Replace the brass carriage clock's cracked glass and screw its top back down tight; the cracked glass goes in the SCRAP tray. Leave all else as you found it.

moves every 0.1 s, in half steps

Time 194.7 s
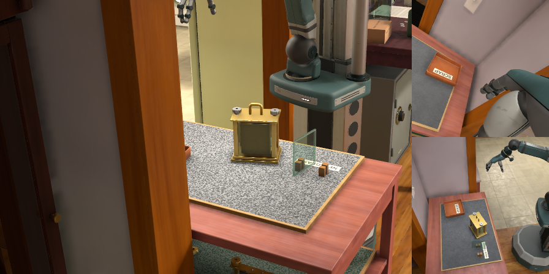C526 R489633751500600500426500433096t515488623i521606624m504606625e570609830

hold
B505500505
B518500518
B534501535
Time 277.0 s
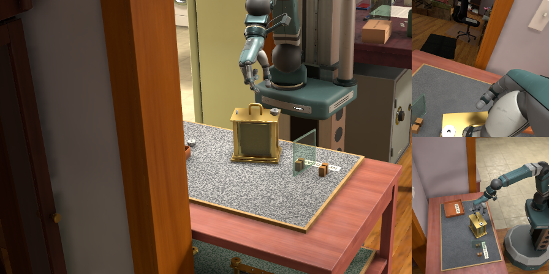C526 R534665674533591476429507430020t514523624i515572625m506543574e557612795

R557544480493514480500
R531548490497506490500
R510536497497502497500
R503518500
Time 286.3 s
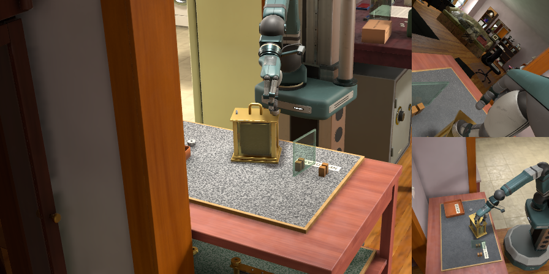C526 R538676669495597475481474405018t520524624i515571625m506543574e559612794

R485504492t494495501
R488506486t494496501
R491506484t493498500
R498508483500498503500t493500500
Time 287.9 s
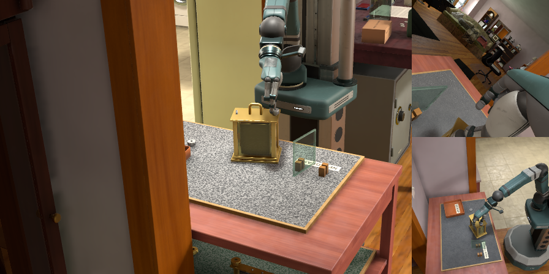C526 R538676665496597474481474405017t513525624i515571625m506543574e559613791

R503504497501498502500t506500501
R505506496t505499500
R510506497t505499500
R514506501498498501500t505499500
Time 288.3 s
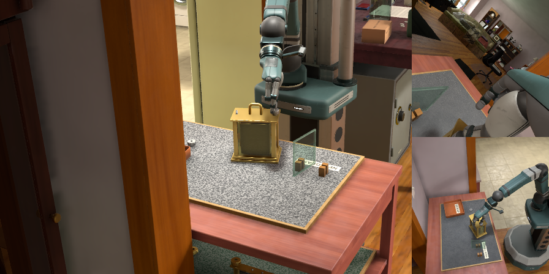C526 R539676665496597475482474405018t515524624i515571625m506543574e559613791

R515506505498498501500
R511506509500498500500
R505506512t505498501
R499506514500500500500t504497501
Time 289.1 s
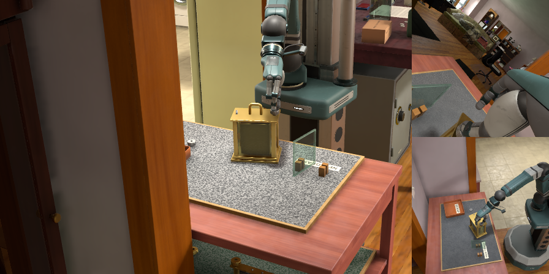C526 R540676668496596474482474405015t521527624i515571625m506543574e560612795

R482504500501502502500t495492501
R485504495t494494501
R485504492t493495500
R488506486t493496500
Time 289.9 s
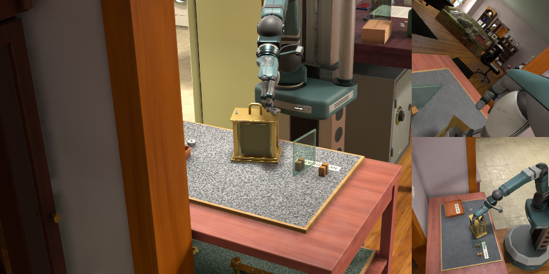C526 R536676665495597474480474406024t512518625i515571625m506543574e558613791

R513510491t499504500
R515510495498496501500t502504500
R517508498498496501500t504504500
R517508504t505503500
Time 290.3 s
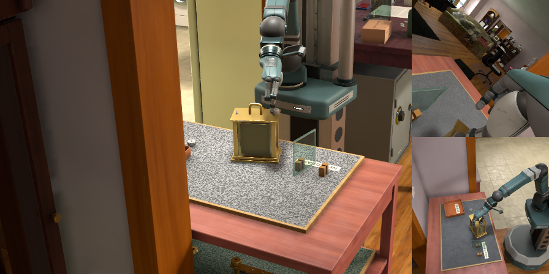C526 R539676664495597475482474405018t510523624i515571625m506543574e559614790

R515508508t506501500
R510506512498498501500t507500500
R506506513t507497501
R499504514500500500500t506496501
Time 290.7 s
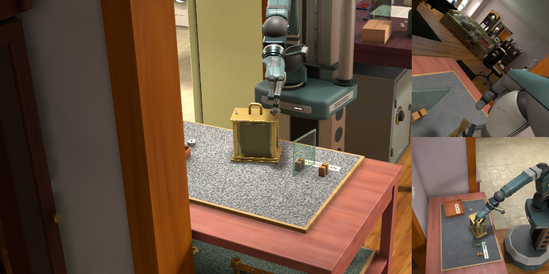C526 R541676666495596474483474405014t514528623i515571625m506543574e560613793

R495504515t504494501
R489504512500502500500t502493501
R485502510500502500500
R483502504501502502500t498492501
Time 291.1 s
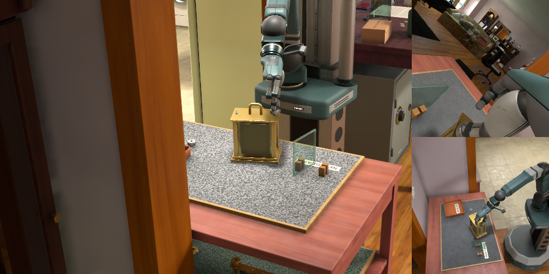C526 R540676668495596474482474405015t520527624i515571625m506543574e560612795

R482502500501502502500t496493501
R485504495t495494501
R487504490t495495501
R490506488500500500500t494496501
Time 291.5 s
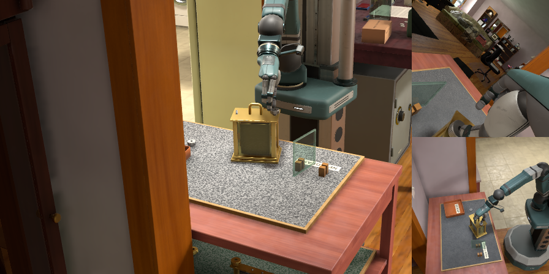C526 R537676668495597475480474406021t519521625i515571625m506543574e559612793

R493506485t493498500
R500508484t494500500
R504510483500496503500t494502500
R508510488t496504500
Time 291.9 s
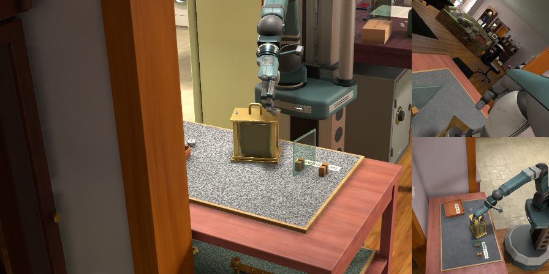C526 R537675665495597475480474405025t513517625i515571625m506543574e558613791

R512510492t498505499
R510510497498498501500t500506499
R507508502498498501500t503505499
Rt504504500
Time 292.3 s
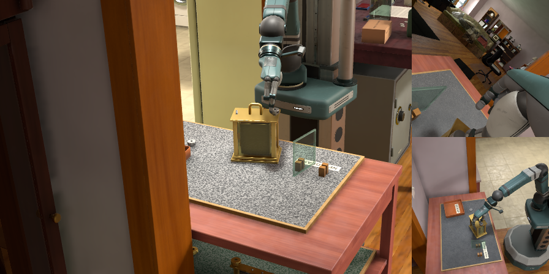C526 R538676665495597475481474405019t510522624i515571625m506543574e559613791

Rt505503500
Rt505502500
Rt506502500
hold
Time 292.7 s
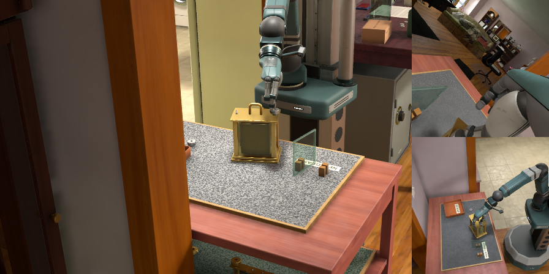C526 R538676665495597474482474405017t514525624i515571625m506543574e559613791

R503504497t504500501
R507504496500498500500t503499501
R511504498t503498501
R514506504500496500500t503497500
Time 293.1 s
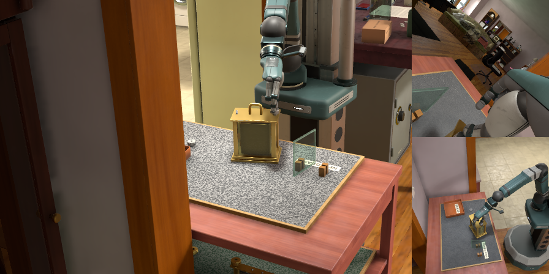C526 R539676665495597474482474405016t515526624i515571625m506543574e559613791

R512506508
R508506512t503496501
R502504514500500500500
R497504515t502494501
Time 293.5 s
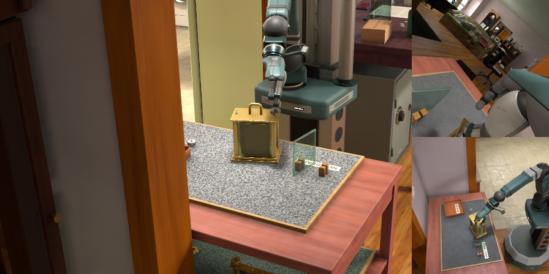C526 R541676666496597474483474405015t517527624i515571625m506543574e560613793

R490504513500502500500t500493501
R486504512
R484502509501502502500t497492501
R481504503501502502500t495492501
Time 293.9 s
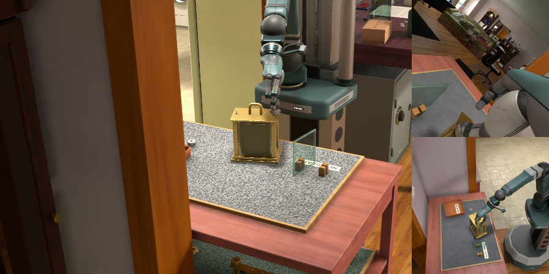C526 R539676669495597474481474405018t520524624i515571625m506543574e560612795

R483504496t494493501
R485506492501502502500t494495500
R487506488t494497500
R490508485t494499500
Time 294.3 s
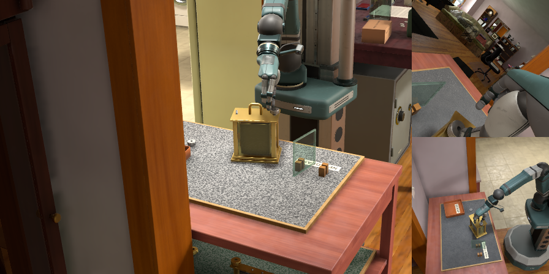C526 R537675668495597475480475405023t517519625i515571625m506543574e559613793

R496508483498498501500t495501500
R501508483t497502500
R508508485t499503500
R512510490498496501500t500503500
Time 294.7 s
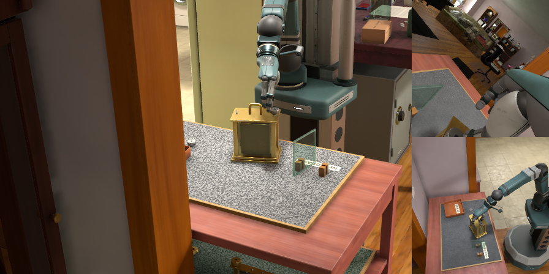C526 R537675665495597475480474405022t511520625i515571625m506543574e558613791

R515508493t502503500
R517508496500496500500t504503500
R517508501t505502500
R515508508500496500500t506501500
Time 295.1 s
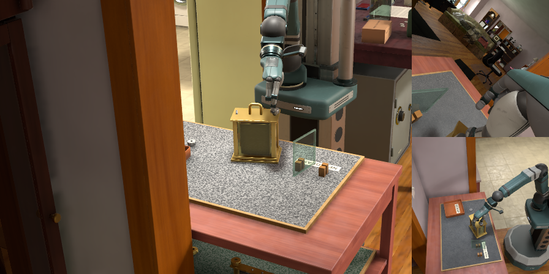C526 R540676664496597475482474405017t511525624i515571625m506543574e559613790

R512506511t506499501
R509506513t506497501
R502504514t506495501
R497504515500500500500
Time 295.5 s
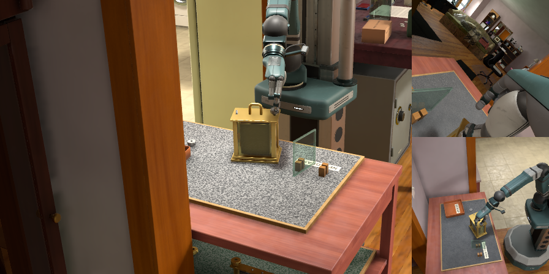C526 R541676667496597474483474405014t516528624i515571625m506543574e560613793

R490504513500502500500t503493501
R486502512
R485502507501502502500t499492501
R483504502501502502500t497492501
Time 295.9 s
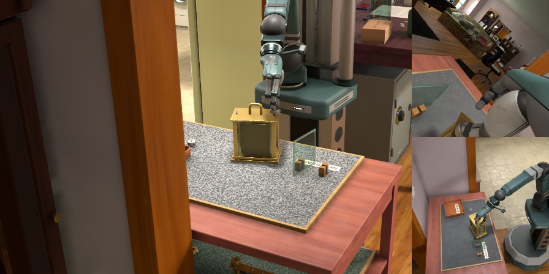C526 R540676669495597474481474405016t520526624i515571625m506543574e560612795

R482504497t496493501
R483504493500502500500t494495501
R487506488t493496501
R491506484t492498501
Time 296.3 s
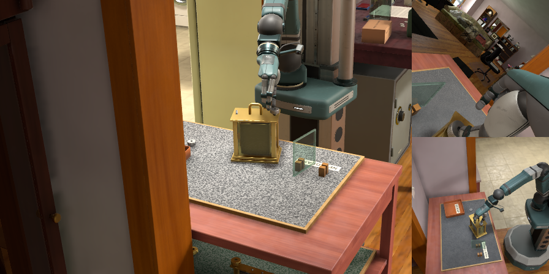C526 R537675668495597475479474406023t519519625i515571625m506543574e559613793

R497508484500498503500t493500500
R501510483t494502500
R507510486498498501500t496504499
R511512491498496501500t498505499
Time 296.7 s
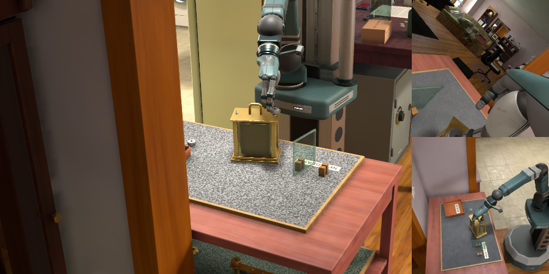C526 R537675665495597475480474405024t512518625i515571625m506543574e559613791

R512510495t500505499
R507510499t502505500
R506508500t504504500
Rt505504500
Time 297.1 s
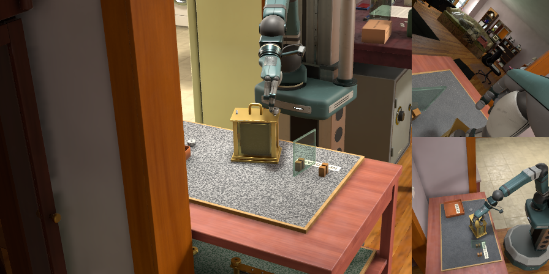C526 R538675665495597474481474405019t510523624i515571625m506543574e559613791

Rt506503500
Rt507502500
Rt507501500
hold
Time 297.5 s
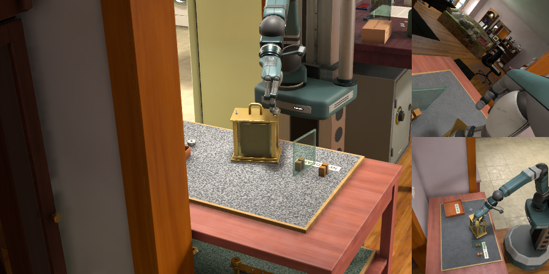C526 R538676665495597474481474405017t513525624i515571625m506543574e559613791

Rt506500501
Rt502499501
Rt501497501
R506500498500498500500t500496501
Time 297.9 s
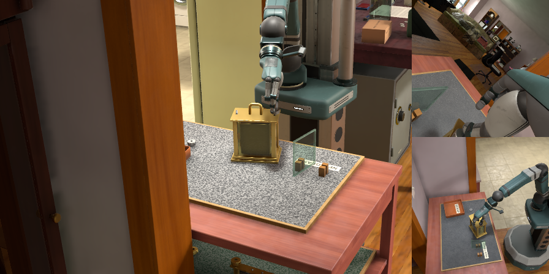C526 R539676665495597474482474405015t518527624i515571625m506543574e559613791

R510502499t499495500
R513502502500498500500t499495500
R511502509500498500500t499495500
R506502513t499494501
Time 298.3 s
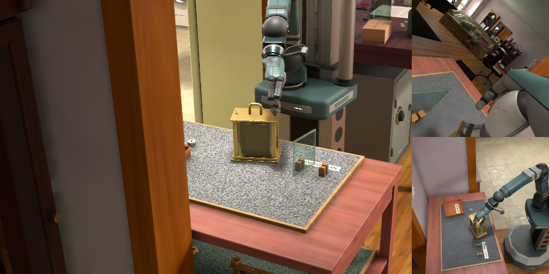C526 R541676665496597474483474405016t517526624i515571625m506543574e559613792

R502502514
R497502515t498493501
R492502515500502500500t498493501
R486502512t498493501
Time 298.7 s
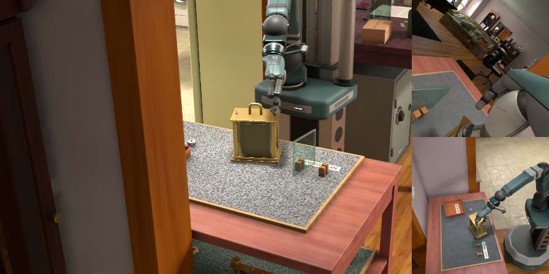C526 R541676668495596474483474405018t517524624i515571625m506543574e560612794

R482504507500502500500t497494501
R483504502500504500500
R482502497
R482504492t497499500
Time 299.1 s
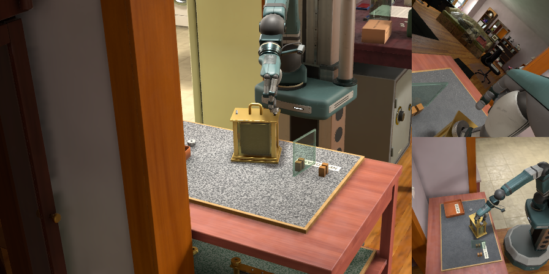C526 R538675669495596474480474406023t516519625i515571625m506543574e559612795

R487504488500502500500
R491504484t499502500
R496506483500500500500t500503500
R501506483t502504500
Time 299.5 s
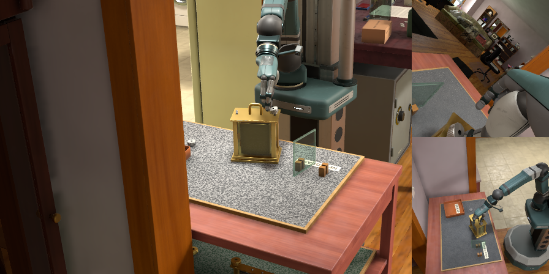C526 R536676666495597475480474405023t512519625i515571625m506543574e559613792

R508504485498498501500t503504500
R512506490498496501500t503503500
R513502497t503502500
R510494502
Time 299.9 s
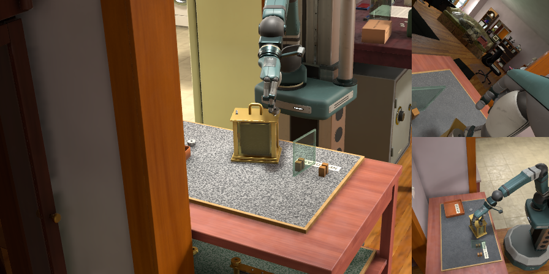C526 R538676664495597475482474405017t513525624i515571625m506543574e559613790

R505492503t503499500
R501494502500500500500t501499500
R500498500t500499500
hold
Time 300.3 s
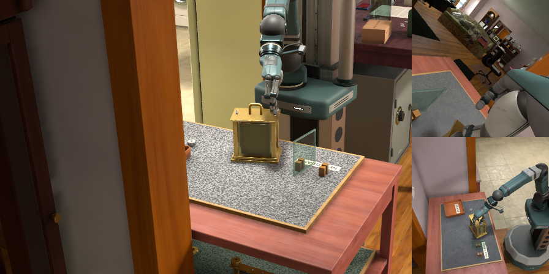C526 R539675665495597475482474405018t516524624i515571625m506543574e559613791

hold
R503502513517500496500i500499500
R507506526534500494500
R508512528539500493500
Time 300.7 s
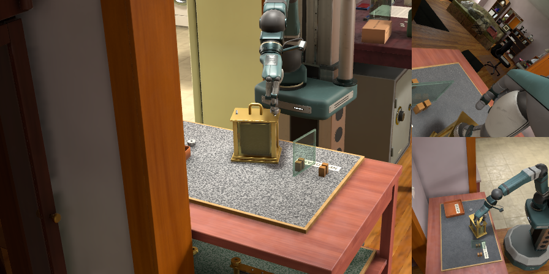C526 R540676669498599490481490402018t516524624i515570625m506543574e559614790

R507516523534500494500
R503520513523500496500
R500524506
R500516503
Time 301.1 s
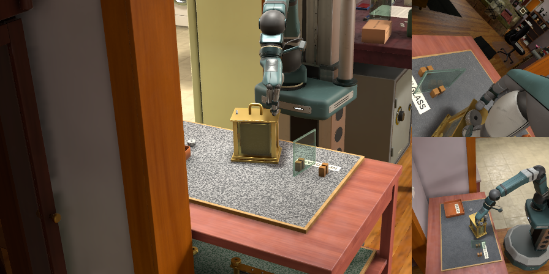C526 R540680672501600504481504402018t516524624i515570625m506543574e558615785

hold
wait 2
Rt500505500i500495500
hold
Rt500505500i500495500
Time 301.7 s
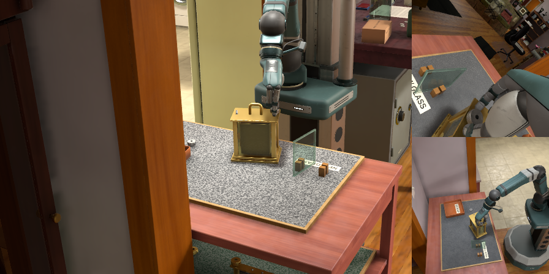C526 R541680672501600503481503402013t516527625i516567625m506543574e558615786

Rt500505500i500495500
Rt499500500i500499500
Rt500504499i501495499
Rt500508497i501492497m500500497
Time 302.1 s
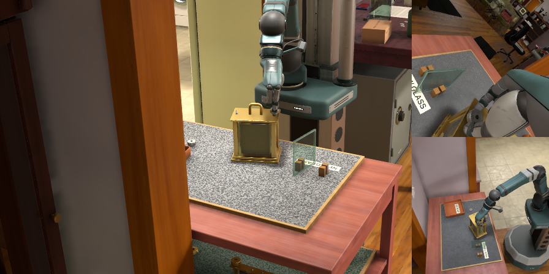C526 R541680672501600503481503402011t515528625i516565626m506544574e558615786

Rt501511497i501490497
Rm500500497
Ri501490497m500500497
Rm500500497
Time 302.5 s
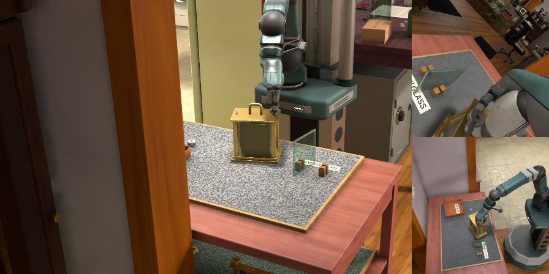C526 R541681672501600503481503402009t516530624i515564625m506544570e558615786

R500498500m500500497
R500494500
R500492500m500500497
R500492500
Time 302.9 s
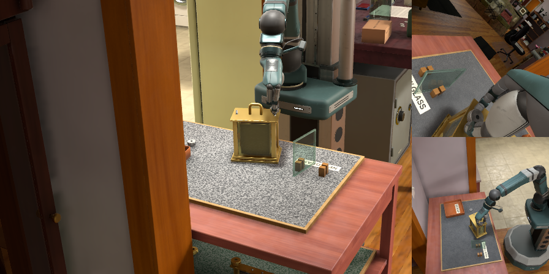C526 R541680672501600503481503402009t516529624i515564625m507544567e558615786

Rm500500497
hold
hold
R504482499500498500500m500501499
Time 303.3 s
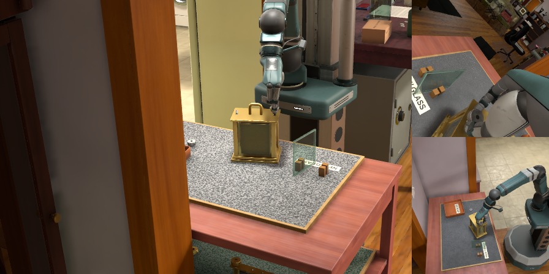C526 R541679672501600503481504402009t516529624i515564625m507544564e558615786

R517468496500496500500
R549474487501488502500
R581492478501482502500
R603514472501478502500
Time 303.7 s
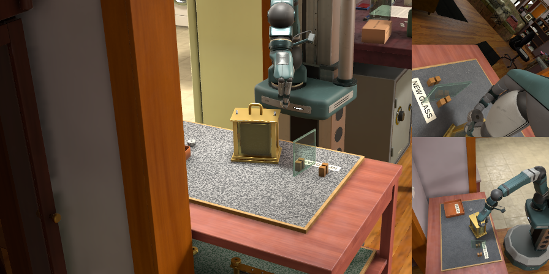C526 R550675669500600504489504401010t516529624i515564625m507545563e560616784

R610530471498478501500
R607548471500478500500
R603562472501480502500
R591580477501482502500
